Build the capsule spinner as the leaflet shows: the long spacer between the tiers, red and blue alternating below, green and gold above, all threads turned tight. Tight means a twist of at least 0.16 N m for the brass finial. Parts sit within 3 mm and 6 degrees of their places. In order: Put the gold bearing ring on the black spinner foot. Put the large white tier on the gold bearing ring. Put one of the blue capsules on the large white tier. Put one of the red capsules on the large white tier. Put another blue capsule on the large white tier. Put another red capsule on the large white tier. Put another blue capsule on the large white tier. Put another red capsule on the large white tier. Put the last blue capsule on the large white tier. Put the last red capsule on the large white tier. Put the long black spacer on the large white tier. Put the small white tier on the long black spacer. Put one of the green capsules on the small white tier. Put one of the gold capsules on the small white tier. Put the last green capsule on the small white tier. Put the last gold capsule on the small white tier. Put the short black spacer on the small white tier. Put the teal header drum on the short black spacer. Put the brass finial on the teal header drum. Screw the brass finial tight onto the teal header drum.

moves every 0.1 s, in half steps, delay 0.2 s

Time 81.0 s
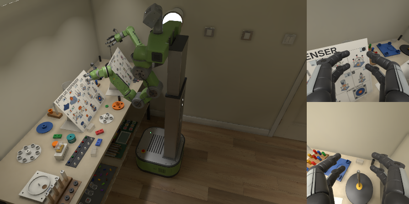C540 R389715745411546499499501600069t518454647i518539647m482537647r482461647e483715686 L375721597428545552559500581039t518528647i518472647m482472647r482528647e475745549

R512478408502496500500t500511500i500496500m500497500r500505500
R516488398500494502500t500503500i500495499m500494499r500505499
R516490398498492502500t500511498i500480495m500481495r500520495
R516492398498492500500t500503500i500499500m500499500r500501500
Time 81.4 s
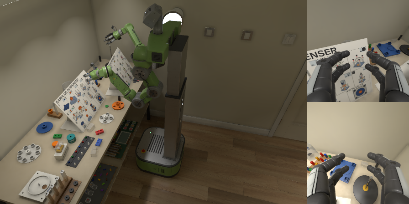C540 R390708730411546499498499600049t518465647i518531647m482531647r482469647e486719676 L375721597428545552559500581039t518528647i518472647m482472647r482528647e475745549

R514494398500492500500t500507499i500495499m500495499r500505499
R514494398500492500500t500500501i500509502m500509502r500491502
R514492402500492500500i500506501r500494501
R512492424
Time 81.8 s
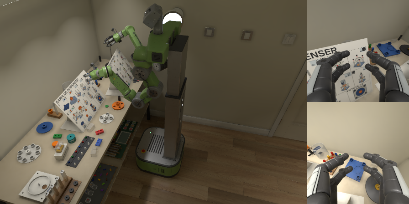C540 R393707709411545495494499600035t518471646i518523646m482523645r482477646e491723664 L375721597428545552559500581039t518528647i518472647m482472647r482528647e475745549

R509496448498494500500
R505500472
hold
hold
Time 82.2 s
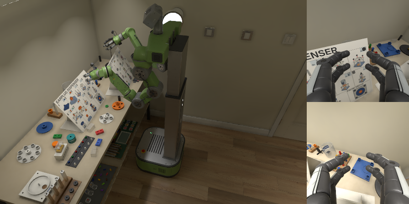C540 R395705695411545492491500600042t518471647i518529647m482528646r482472647e494725658 L375721597428545552559500581039t518528647i518472647m482472647r482528647e475745549

R502498500500500500500
hold
B500501501
B500507508
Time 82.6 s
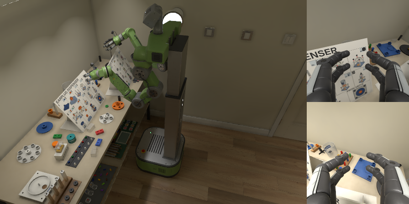C540 R395705694411545491490500600042t518471647i518529647m482529646r482471647e494725658 L375721597428545552559500581039t518528647i518472647m482472647r482528647e475745549

B501519522
B500534538
B500546551
B499555561
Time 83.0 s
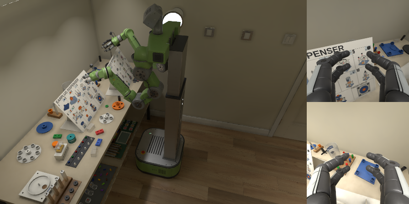C540 R387706683412545486484501599042t518471647i518529647m482529646r482471647e488725650 L373721584425545548554501584039t518528647i518472647m482472647r482528647e475745540

B499560567
B498561568
B498558565
B499551557
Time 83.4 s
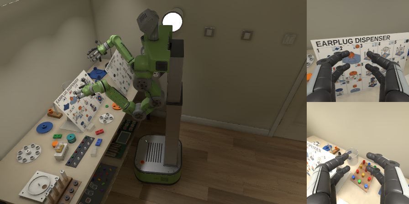C540 R366705631416546470467500594042t518471647i518529647m482529646r482471647e471725621 L370721532418545534538500593039t518528647i518472647m482472647r482528647e479745510

B500540546
B500527532
B500514516
B502509510
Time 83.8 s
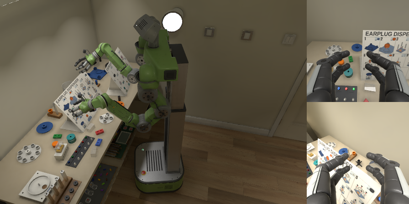C540 R357705592421546459454500589042t518471647i518529647m482529646r482471647e463725597 L375721495414545522525499597039t518528647i518472647m482472647r482528647e485745489

B507515519
B513529536
B518542551
B521553562
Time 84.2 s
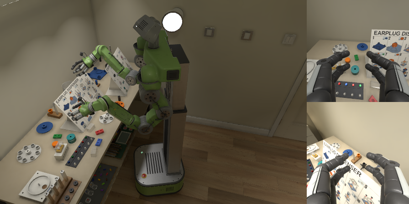C540 R353706581423545454449501586042t518471647i518529647m482529646r482471647e457725588 L377720485412545516519501598039t518528647i518472647m482472647r482528647e486745481

R499498479 B523558568
B523560570
B521556567
B519549559
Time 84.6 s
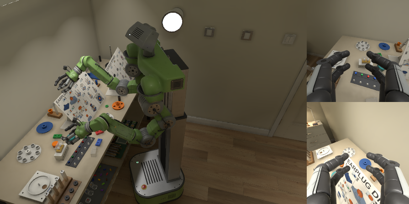C540 R341706522434546441433500575042t518471647i518529647m482529646r482471647e443725553 L383722432411546500500499600039t518528647i518472647m482472647r482528647e492745453

B515539548
B511527533
B506513516
hold
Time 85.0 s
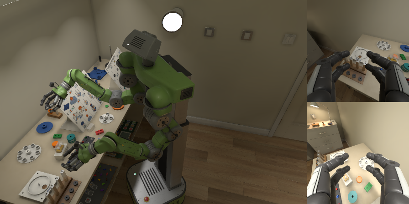C540 R341705481442546432424500565042t518471647i518529647m482529646r482471647e438725526 L395721398412545488486499599039t518528647i518472647m482472647r482528647e500745434

hold
hold
hold
hold
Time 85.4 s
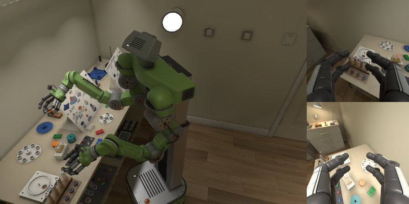C540 R341706481443545431423500564042t518471647i518529647m482529646r482471647e437725525 L395721398412545487485500599039t518528647i518472647m482472647r482528647e500745433

hold
hold
hold
hold
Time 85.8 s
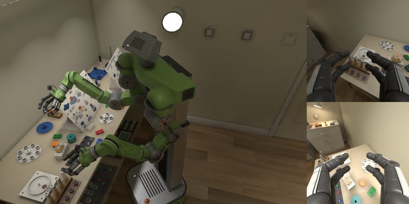C540 R341706480443546432423500564042t518471647i518529647m482529646r482471647e437725524 L395721397412545487485500599039t518528647i518472647m482472647r482528647e500745433

hold
R493510496500502500500e491510497 Le500498500
R481526491501506499500e486520495 Le500496500
R466546484503510497500e484522491 Le500496500
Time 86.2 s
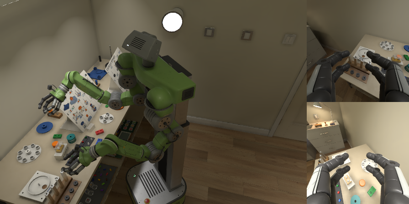C540 R340706480443545432424500564042t518471647i518529647m482529646r482471647e437725524 L395721397412545487485500599039t518528647i518472647m482472647r482528647e500745433

R453560480504512496500
R444570478504514496500
R441574478504516496500
R443576476504516496500
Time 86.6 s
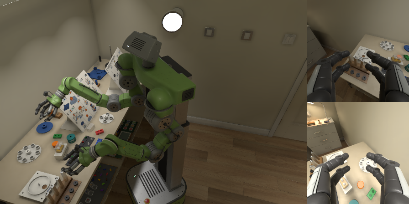C540 R330718476439549437429501570042t518471647i518529647m482529646r482471647e433729522 L395721397412545487485500599039t518528647i518472647m482472647r482528647e500745433

R443576476504516496500
R443574476504518496500
R441576478504518496500
R441576478504516496500
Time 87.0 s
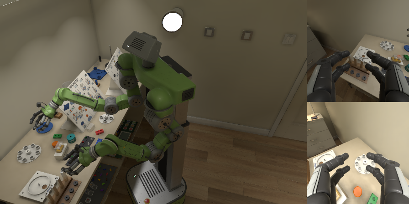C540 R318734471435553446437502578042t518471647i518529647m482529646r482471647e428732519 L395721397412545487485500599039t518528647i518472647m482472647r482528647e500745433

R441576478506516497500
R443574476506516497500
R443574476504516496500
R444572478504516496500
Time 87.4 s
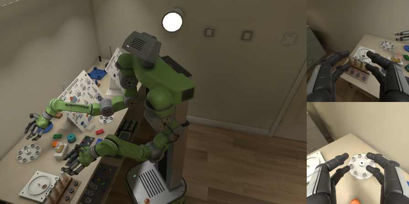C540 R305750467432558455446501584042t518471647i518529647m482529646r482471647e420732514 L395721397412545487485500599039t518528647i518472647m482472647r482528647e500745433

R447570480504516496500
R458554483503512497500
R473536488501510499500
R487518496
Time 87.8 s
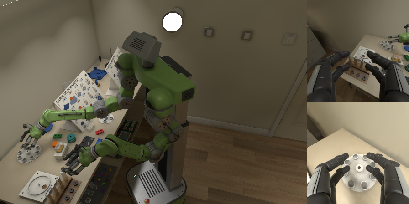C540 R294765463430561463454501589042t518471647i518529647m482529646r482471647e411730509 L395721397412545487485500599039t518528647i518472647m482472647r482528647e500745433

R496506499501502501500
hold
hold
hold
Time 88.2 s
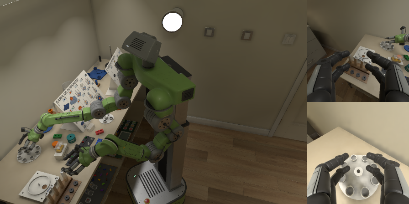C540 R291767462429562466456500590042t518471647i518529647m482529646r482471647e409729508 L395721397412545487485500599039t518528647i518472647m482472647r482528647e500745433

R501506501e499488499 Le507488504
R503512503e500490500
R504522504
R504534504
R501532501
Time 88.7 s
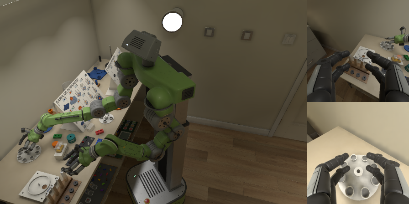C540 R291769462429561466456500590042t518471647i518529647m482529646r482471647e410729508 L395721397412545487485500599039t518528647i518472647m482472647r482528647e501743434

R501528501
R503520500
R503510500
R503502500
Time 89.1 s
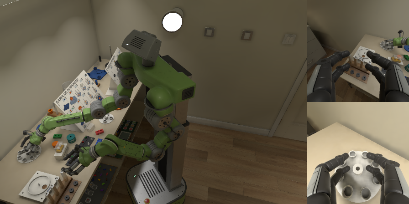C540 R292776462429562466456500590042t518471647i518529647m482529646r482471647e409730508 L395721397412545487485500599039t518528647i518472647m482472647r482528647e501743434

hold
Rt500503500i500497500m500498500r500503500
Rt500509500i500491500m500492500r500508500
Rt500503499i500496499m500497499r500504499
Rt500512496i500483495m500483495r500517495
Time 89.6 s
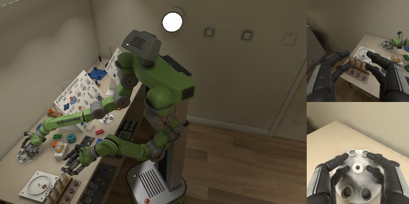C540 R292777462429562466456500590039t518472647i518528647m482528646r482472647e409730508 L395721397412545487485500599039t518528647i518472647m482472647r482528647e501743434

Rt500504500i500497500m500498500r500503500
Rt500503501i500497501m500498501r500503501
Ri500504502m500502502r500498501
Rt500508497i500487495m500486496r500514495
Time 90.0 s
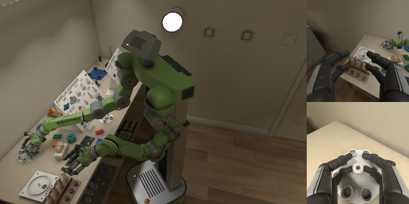C540 R292777462429562466456500590019t518482645i518517645m482521645r482480646e409730508 L395721397412545487485500599039t518528647i518472647m482472647r482528647e501743434

Rt500518492i500474488m500473488r500527488
Rt500518492i500473487m500472487r500528487
Rt500507496i500488494m500477490r500523490
Rt500490505i500515507m500499502r500500502
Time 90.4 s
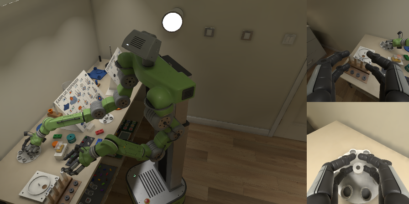C540 R292777462429562466456500590000t518492642i518503640m482519645r482482645e409730508 L395721397412545487485500599039t518528647i518472647m482472647r482528647e501743434

Rt500490505i500516507
Rt500491504
Rt500497501i500507502m500497500
hold
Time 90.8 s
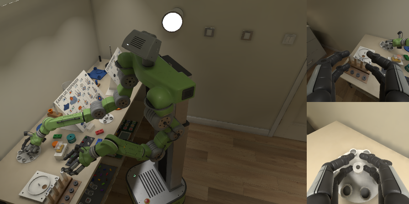C540 R292777462429561466456500590017t518482647i518516646m482520648r482480648e409730508 L395721397412545487485500599039t518528647i518472647m482472647r482528647e501743434

Rm500496499
Rr500503499
R500502500
Rm500495498
Rr500504499
hold
